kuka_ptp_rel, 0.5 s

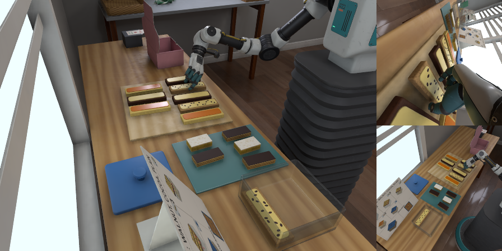R joints 22 27 88 66 -81 -101, 548 -288 40, 57 3 -82, -5 100 0, 40, tips 15 8 125, 15 83 125, 6 43 74, -10 40 66, -22 39 59. Torso joints 437. Base. Camera 781 812 647, -16 -78 -60, -98 21 -1

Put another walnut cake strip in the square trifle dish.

PTP_REL {A1 -0.02, A2 -0.23, A3 -0.64, A4 -0.14, A5 0.29, A6 -0.60}
GRIP(33.7)
SET_thumb({thumb_x -0.1, thumb_y 2.8, thumb_z 0.0})
SET_index({index_x -0.1, index_y -6.5, index_z 0.1})
SET_ring({ring_x 0.0, ring_y 0.0, ring_z -1.1})
